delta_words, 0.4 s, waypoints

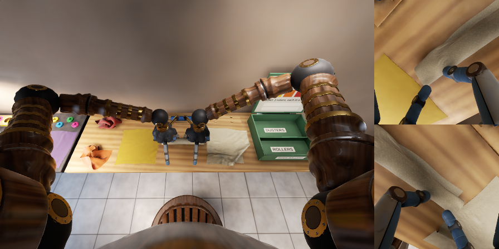R 59 818 421, 0 100 9, 99 1 -11, 40, tips 0 -30 179, 146 0 157, 0 30 179, -146 0 158. L -126 819 421, 0 100 9, 99 -1 10, 39, tips 0 30 179, 146 0 158, 0 -29 179, -146 0 157. Base. Head 0 56. Camera 872, 0 83 55, 100 0 0

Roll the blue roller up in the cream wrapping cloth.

R down 1 away 15 cw 1 open 1i500500500m500500500r500500500 L down 2 away 15 tipaway 0 open 1i500500500m500501500r500500501 B500500500
